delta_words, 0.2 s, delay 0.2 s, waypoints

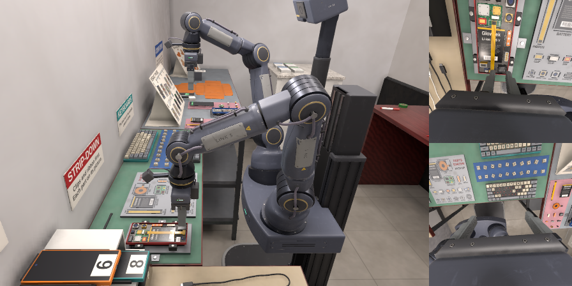R -83 280 1110, 0 100 0, -4 0 100, 110. L -72 541 617, 0 100 1, -3 -1 100, 23. Base. Camera 604, 2 44 90, 100 -3 0

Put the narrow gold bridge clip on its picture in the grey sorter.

R away 1 tipaway 0 L right 6 down 12 near 22 ccw 1 B500500500
